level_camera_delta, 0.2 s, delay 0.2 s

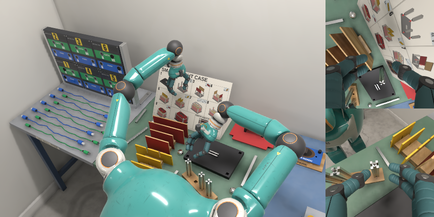R 17 970 826, -64 72 -28, -44 -4 90, 33, tips 0 -25 146, 12 24 147, -12 24 147. L -23 873 1152, 0 100 0, 87 0 50, 45, tips 0 32 145, 12 -30 146, -12 -30 146. Base. Camera 1124, -8 65 76, 99 12 0

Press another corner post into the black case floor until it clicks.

R494500485499490504501t500500500i500500500m500500500 L500501500500500500501t500500500i500500500m500500500 B500500500
